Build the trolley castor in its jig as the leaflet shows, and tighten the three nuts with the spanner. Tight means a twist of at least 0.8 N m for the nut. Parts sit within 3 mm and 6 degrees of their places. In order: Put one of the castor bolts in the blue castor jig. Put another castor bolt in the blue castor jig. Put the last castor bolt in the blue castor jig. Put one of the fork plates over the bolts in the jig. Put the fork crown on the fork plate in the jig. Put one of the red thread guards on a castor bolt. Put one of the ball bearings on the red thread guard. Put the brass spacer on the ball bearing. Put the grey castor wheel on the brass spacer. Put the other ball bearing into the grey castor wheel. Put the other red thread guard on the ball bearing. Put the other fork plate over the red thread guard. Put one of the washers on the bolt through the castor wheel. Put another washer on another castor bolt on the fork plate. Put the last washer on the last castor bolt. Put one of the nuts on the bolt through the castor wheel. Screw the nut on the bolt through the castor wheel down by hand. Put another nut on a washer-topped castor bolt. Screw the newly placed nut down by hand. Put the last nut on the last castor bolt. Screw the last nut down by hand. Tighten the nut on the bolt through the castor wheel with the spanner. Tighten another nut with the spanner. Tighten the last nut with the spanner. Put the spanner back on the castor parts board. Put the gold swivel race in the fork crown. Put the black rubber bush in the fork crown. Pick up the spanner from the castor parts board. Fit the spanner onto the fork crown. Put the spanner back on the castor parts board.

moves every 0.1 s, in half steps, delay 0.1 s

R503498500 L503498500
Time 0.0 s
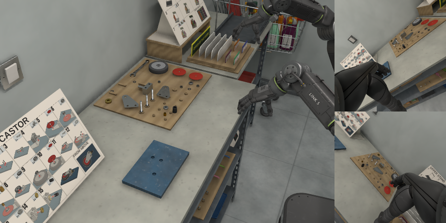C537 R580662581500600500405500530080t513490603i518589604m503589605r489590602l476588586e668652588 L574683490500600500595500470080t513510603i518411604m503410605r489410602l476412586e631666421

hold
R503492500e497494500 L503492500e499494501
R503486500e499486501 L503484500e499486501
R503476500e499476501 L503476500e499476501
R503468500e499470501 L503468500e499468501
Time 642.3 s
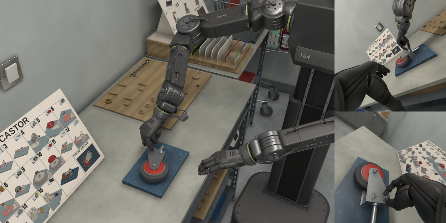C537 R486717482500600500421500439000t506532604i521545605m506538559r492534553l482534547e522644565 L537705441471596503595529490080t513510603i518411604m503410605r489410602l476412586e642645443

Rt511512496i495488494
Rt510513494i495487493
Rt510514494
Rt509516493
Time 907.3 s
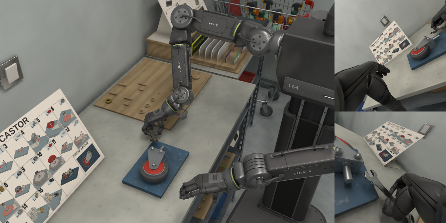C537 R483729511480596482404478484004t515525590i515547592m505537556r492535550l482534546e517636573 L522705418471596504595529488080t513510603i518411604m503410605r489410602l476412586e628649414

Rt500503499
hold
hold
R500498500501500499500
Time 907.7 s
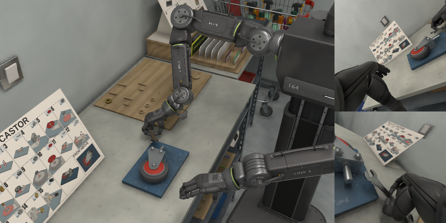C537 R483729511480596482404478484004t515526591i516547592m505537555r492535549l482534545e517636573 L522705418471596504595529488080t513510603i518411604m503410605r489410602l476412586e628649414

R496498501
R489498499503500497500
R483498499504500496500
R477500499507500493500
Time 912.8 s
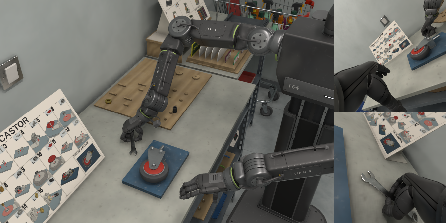C537 R465735509500600500401499484004t515527590i515551591m505536562r492534556l482533550e515647568 L522705418471596504595529488080t513510603i518411604m503410605r489410602l476412586e628649414

Rt500500499i500499499
Rt501503498i501495498m500500498r500500498l501500499
Rt501506497i502492497m500500497l501500498
Rr500500497
Rt501508497i501492497m500500497l500500498
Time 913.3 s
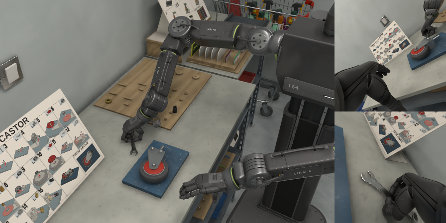C537 R465735509500600500401500484002t515528589i516549590m505536560r492534554l482533548e515647568 L522705418471596504595529488080t513510603i518411604m503410605r489410602l476412586e628649414

Rr500500498l500500498
Rm500500497r500500498
Rt500505498i500495498r500500498l500500498
Rt500502500i500497499m500500498r500500498
hold
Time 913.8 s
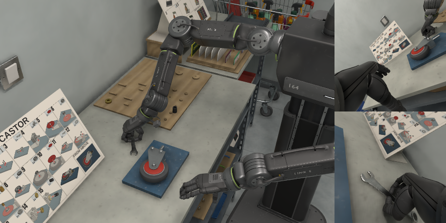C537 R465735509500600500401500484002t515528589i516549591m505537556r492534551l482533545e515647568 L522705418471596504595529488080t513510603i518411604m503410605r489410602l476412586e628649414

Rm500500501r499501500
hold
Rl500500501
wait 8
R503500500
R504498502
R503496500
R503494500r500500501
R504490499t501503499i501496498
R506488500t501504499
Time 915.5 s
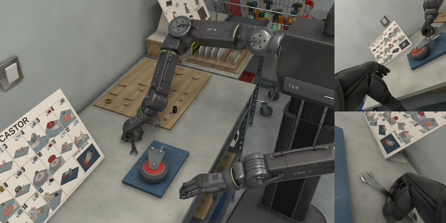C537 R465735509500600500401500484002t515528590i515549591m505536557r491535551l482533546e515646569 L522705418471596504595529488080t513510603i518411604m503410605r489410602l476412586e628649414

R504488502i501495498
R501490501t500506498r500500499
Ri500494497m500500499
R501494501t501508497i501493497r500501498l500501499
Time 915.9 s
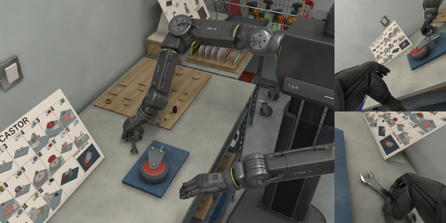C537 R465733509500600500401500484002t515527591i516548591m505537557r491535551l482533546e515645569 L522705418471596504595529488080t513510603i518411604m503410605r489410602l476412586e628649414

hold
Rt501510495i501493497m500501498r500501498l500501499
hold
Rt501512494r500500498l500500499
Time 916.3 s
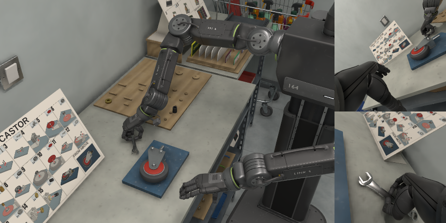C537 R465733509500600500401500484001t515527592i516546591m505537555r491536549l482534545e515645569 L522705418471596504595529488080t513510603i518411604m503410605r489410602l476412586e628649414

hold
Rm500500499l500500499
hold
hold
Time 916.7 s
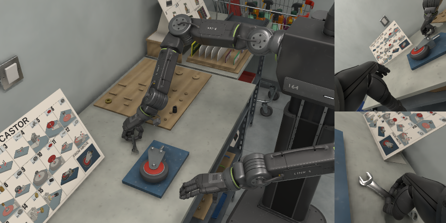C537 R465733509500600500401500484002t514528592i516547591m505538554r491535548l481535543e515645569 L522705418471596504595529488080t513510603i518411604m503410605r489410602l476412586e628649414

R501492501 L504494502
R501480501e499486499 L504480502e497486503
R503462500e499468499 L504462502e497468503
R504446502e499452499 L504446502e497452503
R504436502e500446500 L504436502e499446501
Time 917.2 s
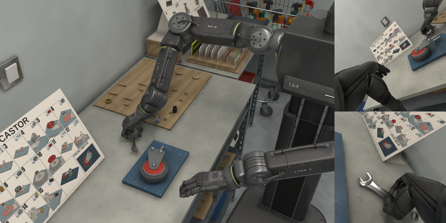C537 R465730509500600500401500484002t514528592i516547591m505537553r491535547l481535543e515642569 L522702418471596504595529488080t513510603i518411604m503410605r489410602l476412586e628646414

R503436500e500446500 L504438502e499446501
R503440500e499450499 L504442502e499448501
R503450500t502511492m500500499r500501499e499456496 L504452502e497456503
R503466500e499468496 L504466502e496468504
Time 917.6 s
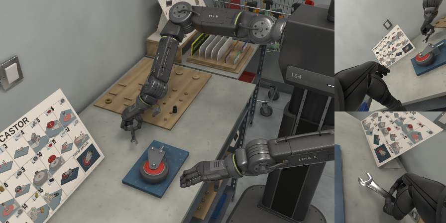C537 R465719509500600500401500484002t514528592i516547591m505537553r491535547l481535543e515632569 L522692418471596504595529488080t513510603i518411604m503410605r489410602l476412586e629636413

hold
hold
hold
hold
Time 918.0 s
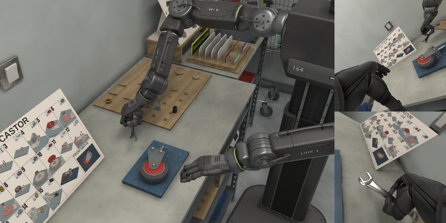C537 R465716509500600500401500484002t515527592i516546590m506537552r491536547l481535543e515628569 L522688418471596504595529488080t513510603i518411604m503410605r489410602l476412586e628631414

hold
R503496497 L507496499 B500500499
R502496490500498500500t502512493i501494498 L512498495500498500500 B501501495
R503498479500494500500 L518498490500496500500 B502502490
R503498470500492500500 L522498483500492500500 B503504485
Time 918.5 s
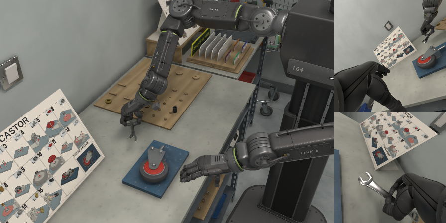C537 R465715509500600500401500484002t515527592i516547591m506537552r491536547l481535543e515628569 L522688419471596504595529487080t513510603i518411604m503410605r489410602l476412586e628631413

R502498463500492500500 L525498480500492500500 B503504483
R504496462500492500500 L530496479500492500500 B503504482
R502496463500492500500 L528498483500492500500 B502503484
R502496472 L525498486 B502503487
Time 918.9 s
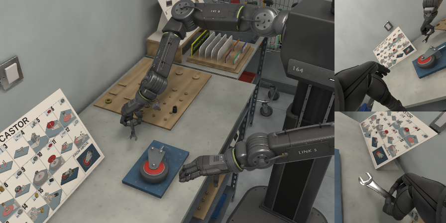C537 R465715510500600500401500484002t515527592i516547591m506537552r491536547l481535543e518632571 L522688419471596504595529487080t513510603i518411604m503410605r489410602l476412586e627628409

R503498482499496501500 L517498493500496500500 B501502492
hold
hold
R503496500
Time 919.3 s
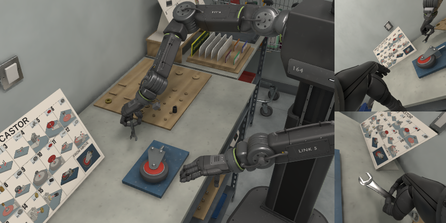C537 R465715509500600500401500484002t515527592i516547591m506537552r491536547l481535543e519634572 L522688418471596504595529487080t513510603i518411604m503410605r489410602l476412586e626625407

L504498502
hold
Rt503512492i501495499
hold
hold
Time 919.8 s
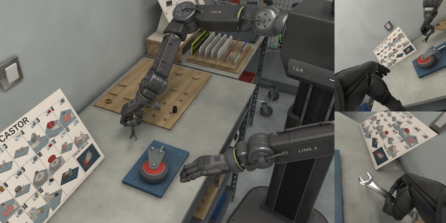C537 R465715509500600500401500484002t515527592i516547591m506537552r491536547l481535543e519634572 L522688418471596504595529488080t513510603i518411604m503410605r489410602l476412586e626625407

L505500503
Ri501493497 L509510510494506500500
L515530526483518496500e496526504
L527560548466536492500e495546507
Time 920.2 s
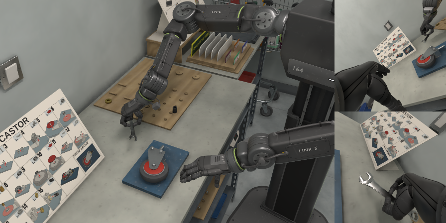C537 R465715509500600500401500484002t516528591i516548592m505537552r491536547l481535543e519634572 L522688419471596503595529486080t513510603i518411604m503410605r489410602l476412586e626625407

L538586570448556490500e496566511
L550604590433576490500e499586517
L553610602418592495500e501600526
L553604608406602503500e508612533
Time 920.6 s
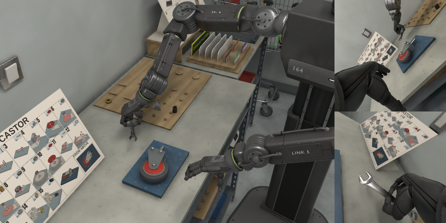C537 R465715509500600500401500484002t516528591i516547592m505537552r491536547l481535543e519634572 L528702429475596485587515452080t513510603i518411604m503410605r489410602l476412586e626635409

L546586609397608511500e510620545
L536562604390610517500e518624554
L524532594385604524500e526624565
L516506579382592527500e534622574
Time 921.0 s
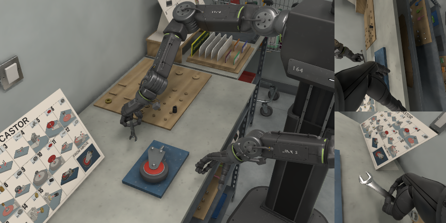C537 R465715509500600500401500484002t516528591i516547592m505537552r491536547l481535543e519634572 L535718447451574455540473412080t513510603i518411604m503410605r489410602l476412586e628656415

L518482559384574525500e542616581
L525470537387554520500e549608585
L532462515396534512500e553594587
L541462498406518503500e553580584
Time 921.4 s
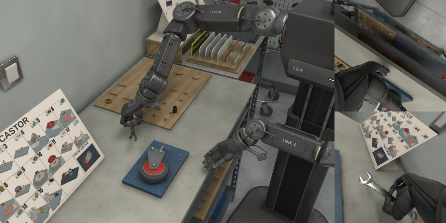C537 R465715509500600500401500484002t516528591i516547592m505537552r491536547l481535543e519634572 L537716458418530451507421440080t513510603i518411604m503410605r489410602l476412586e635677429

L548464487419506496500e549564577
L548470482435498493500e543550566
L542478484451494493500e532534554
L529486488468494494500e519522537
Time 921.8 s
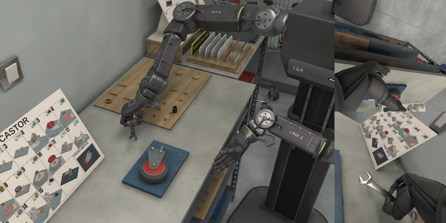C537 R465715509500600500401500484002t516528591i516547592m505537552r491536547l481535543e519634572 L544709457414505449502401486080t513510603i518411604m503410605r489410602l476412586e644689442

L517492495e507510520
Le501504510
hold
hold
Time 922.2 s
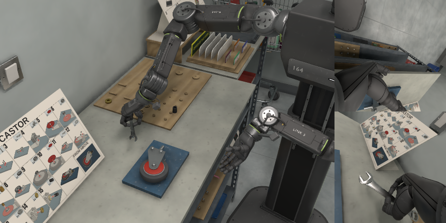C537 R465715509500600500401500484002t516528591i516547592m505537552r491536547l481535543e519634572 L547707455415501447499400500080t513510603i518411604m503410605r489410602l476412586e647692446

hold
hold
hold
L503500500
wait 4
R503498497 B500500499
B500500498
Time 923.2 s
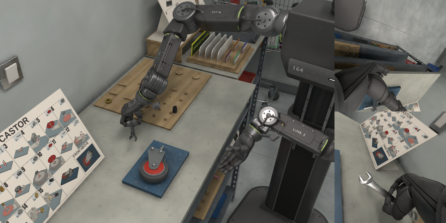C537 R465715509500600500401500484002t516528591i516547592m505537552r491536547l481535543e519634572 L547707455416501446500400500080t513510603i518411604m503410605r489410602l476412586e647692447

R502498493500498500500 B501501497
R503496492 B501501496
R502496487 B501501495
R502496487500496500500 B501501494
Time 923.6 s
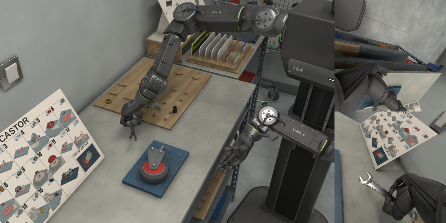C537 R465715509500600500401500484002t516528591i516547592m505537552r491536547l481535543e519635572 L547707456415501447500400499080t513510603i518411604m503410605r489410602l476412586e646692446

R502498485 B501502493
R503498482499496501500 B501502492
R503496479499496501500 B501502490
R501496477500494500500 B502502489
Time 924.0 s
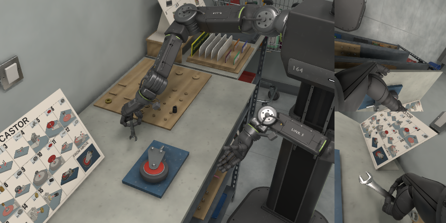C537 R465715509500600499401500484002t516528591i516547592m505537552r491536547l481535543e520637573 L546707457414501449500400500080t513510603i518411604m503410605r489410602l476412586e645692445

R501496477500494500500 B502503489
R502498475501494501500 B502503488
R503498470501494501500 B502503487
R503498468500494500500 L503498500 B503503486
